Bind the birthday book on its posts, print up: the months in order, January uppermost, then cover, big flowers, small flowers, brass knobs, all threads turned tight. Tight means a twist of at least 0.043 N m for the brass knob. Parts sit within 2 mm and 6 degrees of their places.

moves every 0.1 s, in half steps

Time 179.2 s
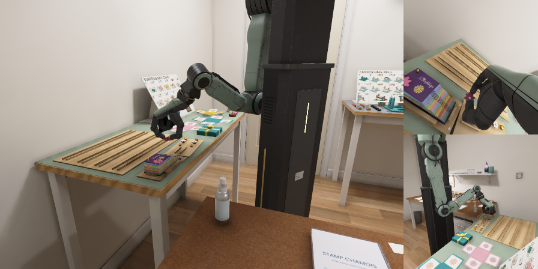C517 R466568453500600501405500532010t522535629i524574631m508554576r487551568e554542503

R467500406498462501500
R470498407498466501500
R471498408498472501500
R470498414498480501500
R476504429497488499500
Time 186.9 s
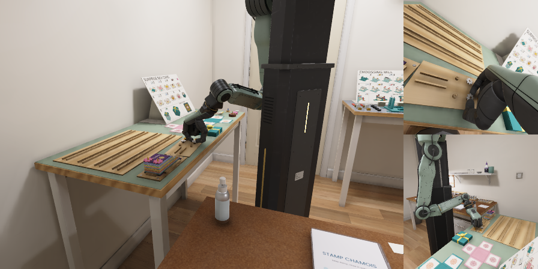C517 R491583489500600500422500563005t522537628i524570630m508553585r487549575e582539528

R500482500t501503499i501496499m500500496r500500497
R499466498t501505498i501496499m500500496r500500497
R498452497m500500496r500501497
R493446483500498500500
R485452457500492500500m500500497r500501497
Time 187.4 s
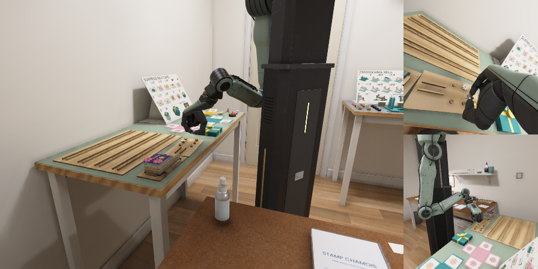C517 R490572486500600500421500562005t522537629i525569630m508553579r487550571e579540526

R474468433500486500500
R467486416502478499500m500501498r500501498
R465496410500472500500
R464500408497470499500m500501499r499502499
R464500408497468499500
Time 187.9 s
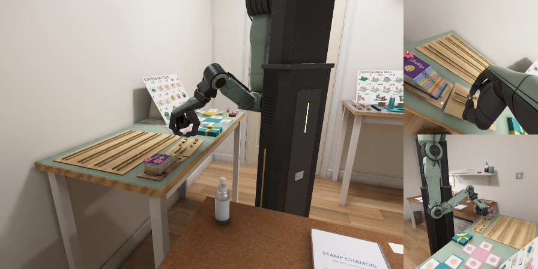C517 R481569464500600501410500544005t522537629i525569630m508554576r487551568e565542514

R464498408500466500500
R466498407498466501500
R464498408498466501500
R465498410498468501500
R464498408498472501500
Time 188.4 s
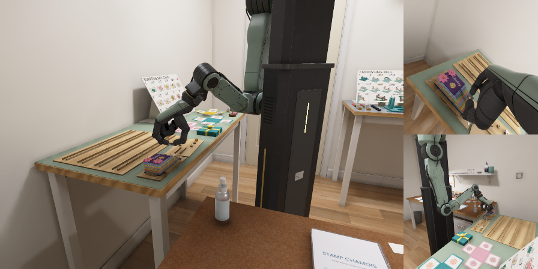C517 R471568436500600501401500511005t522537629i525569630m508554576r486552568e553542500

R465498410498476501500
R467498416497484499500
R473504432497492499500
R483514458498496501500
R491516480t501506497i500497500
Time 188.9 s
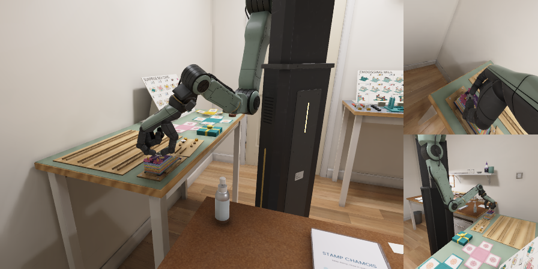C517 R464569418500600501400500500005t522537629i525569630m508554576r486552568e544539487

hold
R500502500
hold
hold
R500500500497500499500
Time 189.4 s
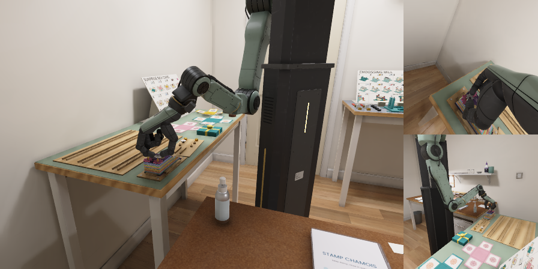C517 R464570418500600500400500500005t522537629i524569631m508554576r486552568e544539487

R501498497
R501502497
R501506497
R500508500
R500508500
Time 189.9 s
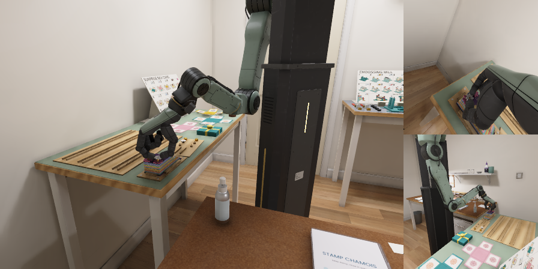C517 R464571417500600499400500500005t522537629i524570631m508554576r486552568e544539487

R500510500
R500510500
hold
hold
hold
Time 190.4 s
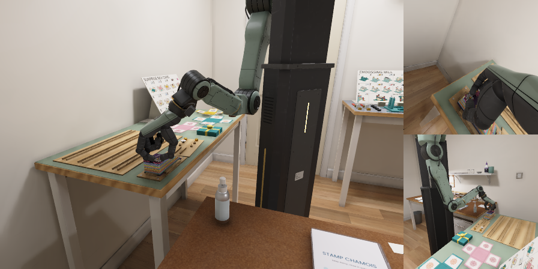C517 R464573417500600499400500500005t522537629i524570631m508554576r486552568e544539488

Rt500503498i500498499
Rt499500500i500499500
Rt500499500i500501500
hold
Rt501499500i500502500
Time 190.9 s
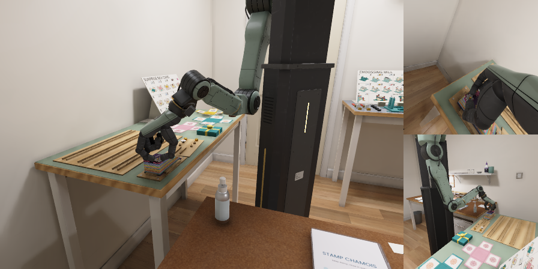C517 R464573417500600499400500500007t522536629i524570631m508554576r486552568e544539488

Rt501498500
Rt500495500i499505500m500500501r500500501
Rt500492501i499510499m500499506r500498505
Rt500496500m500498509r500499506
Rt500500499m500498509r500499506
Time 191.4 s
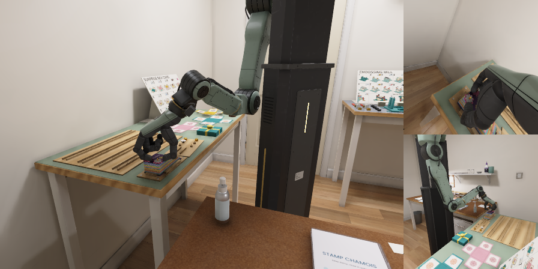C517 R464573417500600499400500500018t523529630i523581630m508552583r486551573e544539488

Rm500500507r501499506
Rr501498505
R501490502m500501503r501498504
R502474506
R506468527500504500500
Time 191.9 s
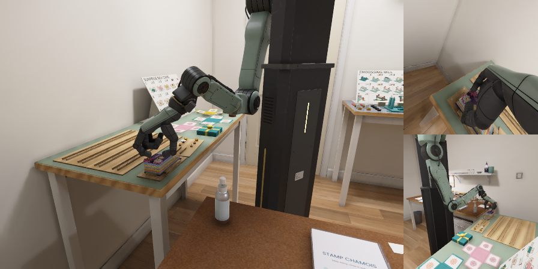C517 R464570418500600499400500500017t523531628i523581630m508553589r487548579e544539488

R513478561500508500500
R517490585500514500500
R519498596500520500500
R519502599502526499500
R520504600502528499500
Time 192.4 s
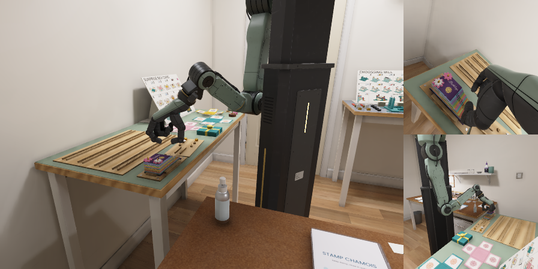C517 R468567440500600499401500516017t523531628i523581630m508553589r487548579e552542500

R520504600502530499500
R520504600503532501500
R520504600503532501500
R519504599502532499500
R519504599502532499500
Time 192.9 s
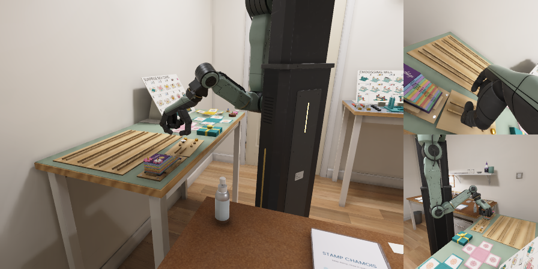C517 R474568468500600499410500544017t523531628i523581630m508553589r487548579e563543512

R519504599503528501500
R518510594503524501500
R516518584503520501500
R513528561503514501500
R506536530503508501500
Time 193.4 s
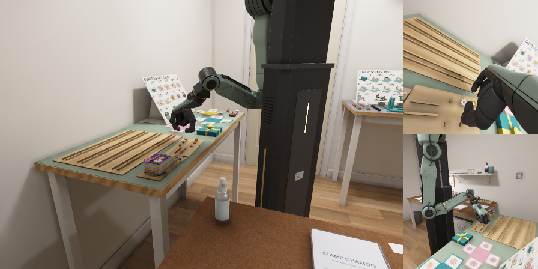C517 R478573492499600499422500562017t523531628i523581630m508553589r487548579e575541519

R501532512
hold
R500502500
hold
hold
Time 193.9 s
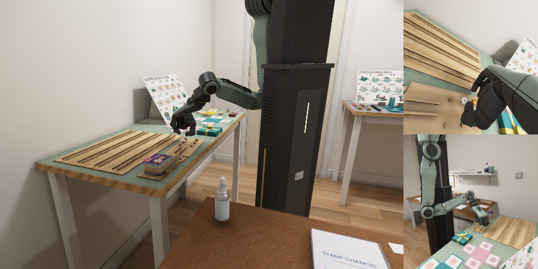C517 R478576492499600500422499563017t523531628i523581630m508553589r487548579e577541519

R499510498499500498500
R499522498
R500524500
R500522500
R500520500
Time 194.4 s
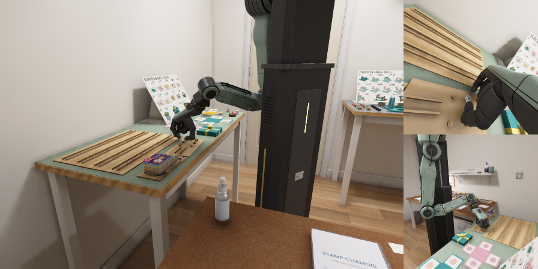C517 R478582492500600500422500563017t523531628i523581630m508553589r487548579e577541520

R500516500
R500510500
hold
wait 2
Rt500503500i500497500
Rt500505500i500496500
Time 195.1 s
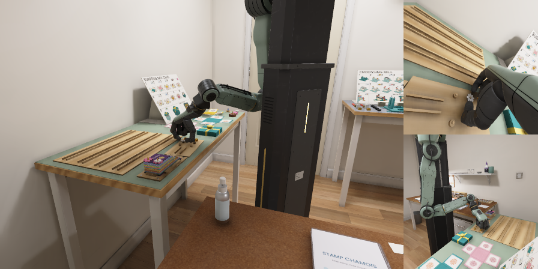C517 R478583492500600500422500563016t523531628i523581630m508553589r487548579e578541520

Ri500496500
Ri501496500
Ri501496500
Rt499501500i500496500
Rt500502500i500496500
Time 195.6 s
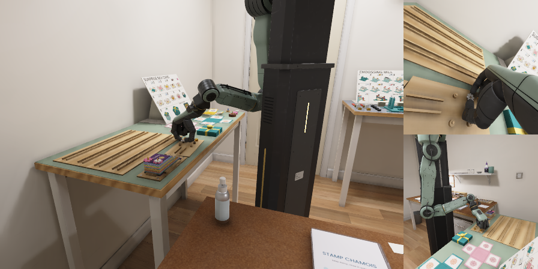C517 R478583492500600500422500563007t522537628i524574630m508553589r487548579e578541520

Rt500503500i500496500
Rt500503500i500496500
Rt500500499i500499500
Rt500502498i500498498m500500497r500500498
Rm500499496r500500496
Rt501503499i501497498
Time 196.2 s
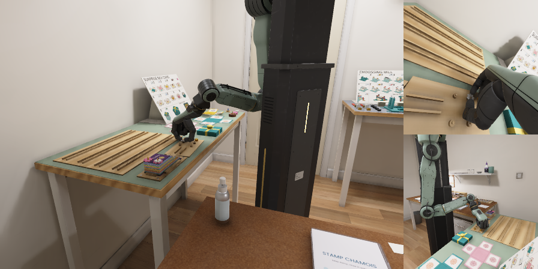C517 R478583492500600500422500563005t522538628i524572630m508553587r487548577e578541520

Ri500497500m500500496r500500496
R500494500m500500496r500500497
R500482500m500500496r500501497
R500466500t500505499i501496498m500500496r500501497
R499452498
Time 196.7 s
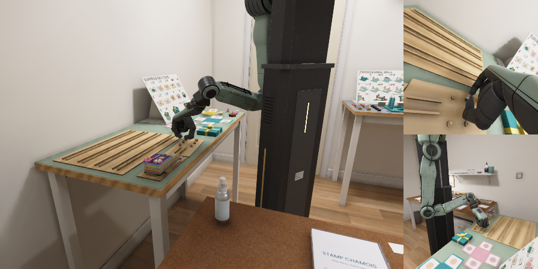C517 R478579492500600500422500563005t522538628i524571630m508552581r487549572e577541519

R495446482500496500500m500500497r499501497
R485452457500492500500m500501497
R478468435500486500500
R472486417502478499500m500501498r500501498
R470496409500474500500
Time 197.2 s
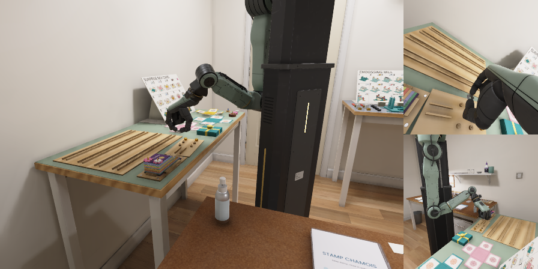C517 R474569479500600500416500554005t522538629i524571630m508553577r486550569e566542514

R468498408500470500500
R468498408499466498500
R470498407497466499500
R470498407498466501500
R468498408498466501500
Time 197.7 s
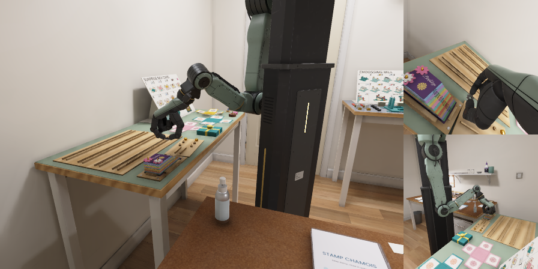C517 R466568453500600501403500526005t522538629i524571630m508553576r486551568e554542504

R468498408498468501500
R468498408498472501500
R470498409498478501500
R470498414497484499500
R477504431497490499500
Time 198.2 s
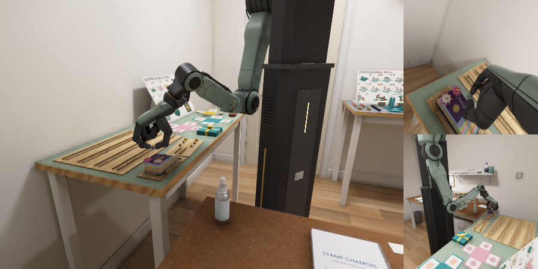C517 R457568427500600501400500502005t522538629i524571630m508553576r486551568e543539490

R485514457
R494516480
hold
hold
hold
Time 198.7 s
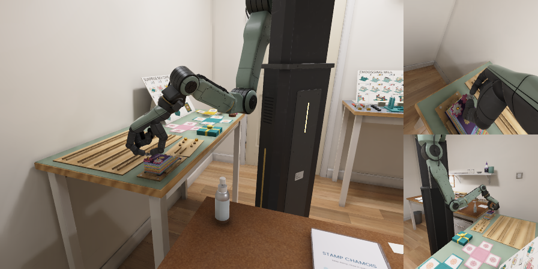C517 R456570421500600500400500500005t522538629i524571630m508553576r486551568e541538487

Rt501506497i500497499m500501499r500501500
R500500500
R501498497498502501500
R501500494
R501504497
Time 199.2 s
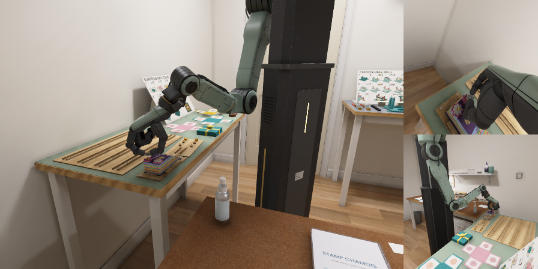C517 R456570421499600500400499501005t522538629i524571630m508554575r486552567e541538487

R500508500
R500508500
R500508500
R500510500
R500510500
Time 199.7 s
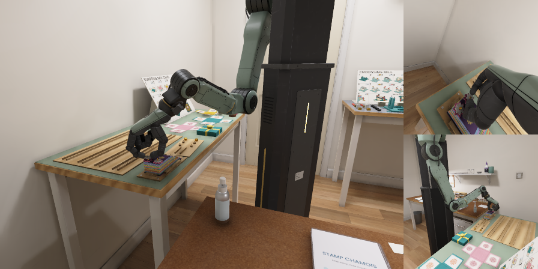C517 R456573420499600500400499501005t522538629i524571630m508554575r486552567e541538487

hold
hold
hold
Rt500503499i500498500
Rt501500500i500499500
Rt500499500i500501500
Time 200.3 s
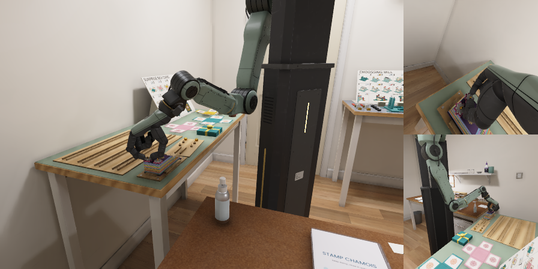C517 R456573420499600500400499501006t522538629i524571631m508554575r486552567e541538487

Rt500499500
Rt500499500i500502500
Rt500497500i500504500m500499503r500499502
Rt500496500i499506500m500498508r500498506
Rt500497500m500498509r500499506
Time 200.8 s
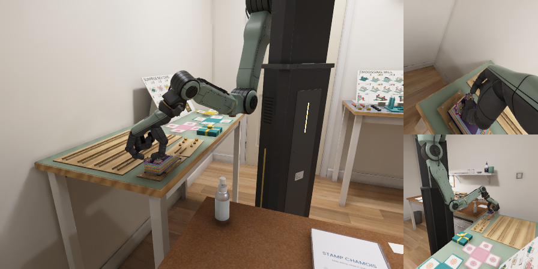C517 R456573420499600500400499501009t522536629i524574630m508554577r486551569e541538487

Rt500499500m500499509r500499507
Ri500501500m500500506r500499506
R501490502m500500504r500498505
R503472505
R512466525
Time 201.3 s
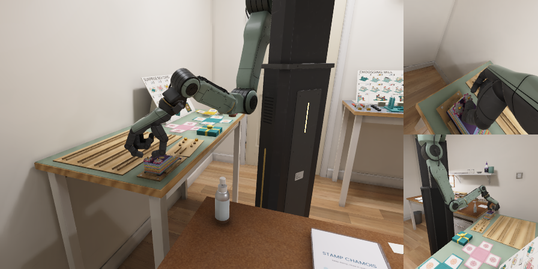C517 R456570421499600500400499501012t522534629i523578631m508552589r486548579e541538487

R526476555500498500500m500500501r500500501
R538490581
R543498592500496500500
R544504593502494499500
R543504592502494499500
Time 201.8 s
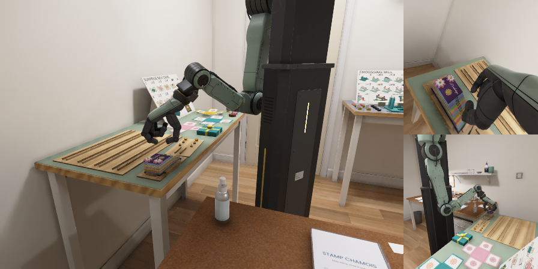C517 R466567442499600499400499498012t522534629i523578631m508552589r486548580e554542503

R543504592502494499500
R543504592502494499500
R543504592502494499500
R543504592500494500500
R543504592500494500500
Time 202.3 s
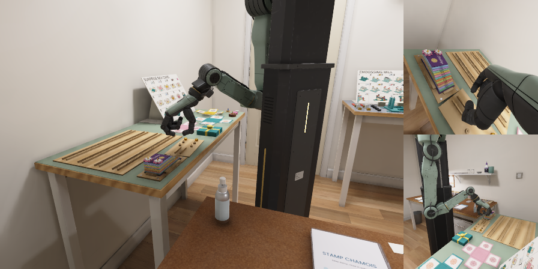C517 R477568467499600499400499491012t522534629i523578631m508552589r486548580e575541519

R543504592502494499500
R541504586503494501500
R537504576503496501500
R533506570502496499500
R528520563
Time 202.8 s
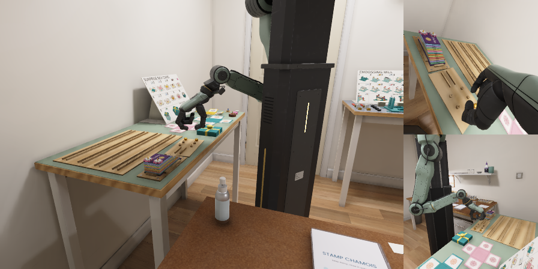C517 R488569490500600500401500486012t522534629i523578631m508552589r486548580e598535519

R524534554500498500500
R515540533
R506538513
R502526503
hold
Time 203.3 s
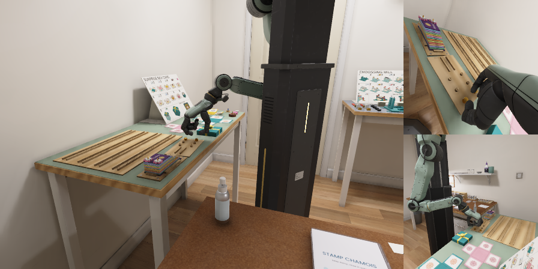C517 R492578498500600499401500485012t522534629i523578631m508552589r486548580e606532512

hold
hold
R497510499
R497520499502498499500
R499524498
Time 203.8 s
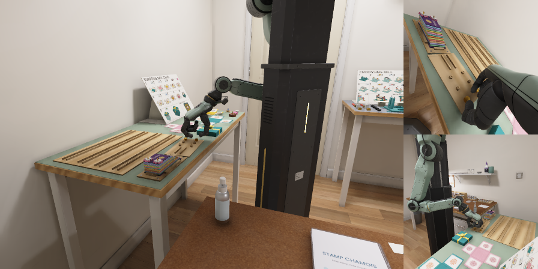C517 R492581498500600500401500484012t522534629i523578631m508552589r486548580e606532513

R499522498
R499520498
R500516500
R500508500
hold
hold
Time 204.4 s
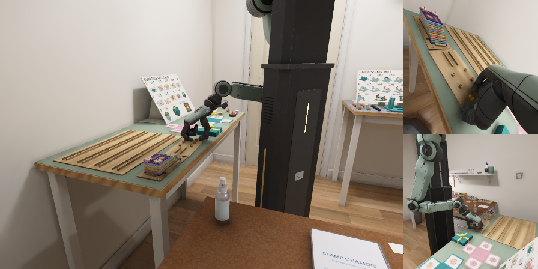C517 R491585498500600500401500484012t522534629i523578630m508552589r486548580e606532513

Rt500504500i500497501
Rt500505500i500496501
Ri500496501
Ri501496501
Ri501496501
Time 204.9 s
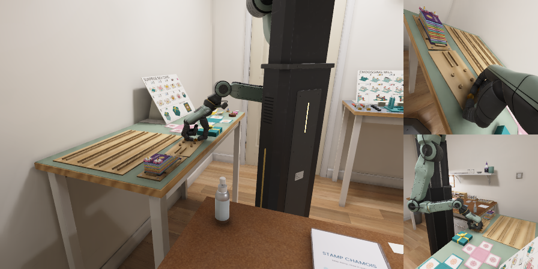C517 R491585498500600500401500484004t522539629i524573630m508552589r486548580e606532513

Rt500501500i501495501
Rt500502500i500495500
Rt500499500i499500500
Rt500502498i500499499m500500499r500500499
Rt501504497i501498498m500499496r500500496
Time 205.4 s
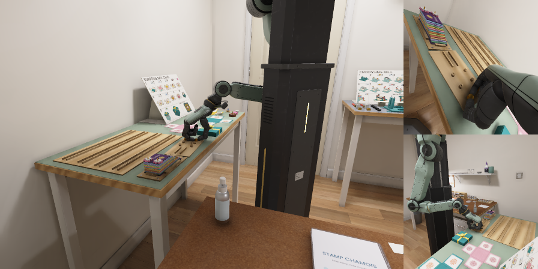C517 R491585498500600500401500484003t522539628i524570630m508552589r486548579e606532513

R501498502
R501488502t500504499i500496499m500500496r500500496
R500470500i500496499m500500496r500500497
R500456500m500500496r500500497
R499446496500498500500m500500496r500501497
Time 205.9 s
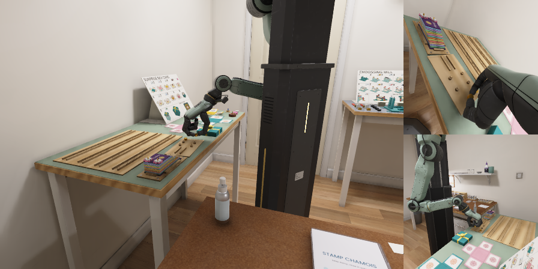C517 R492579498500600500401500484001t522540628i524570630m508551583r486548574e606532513

R497440488500492500500t501504499m500500496r500501497
R486448469500482500500
R475468442500474500500m500501497r500501497
R470484424500468500500
R467494416499464498500
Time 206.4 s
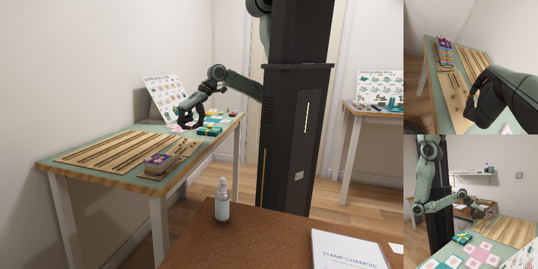C517 R487568486499600501406499466002t522540628i524570630m508552578r486550569e595537517

R466500414499460498500i501496498m500501498r500501498
R465500413499456498500
R465500413498456501500
R465500413498456501500
R467498413497454499500
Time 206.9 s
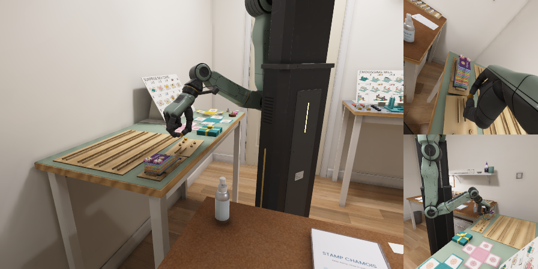C517 R477568459499600501430500428002t522540628i525570630m508553576r486551567e571542514

R465498413497454499500
R465500413497456499500
R466500414499460498500
R464500416500462500500
R463500414498464501500
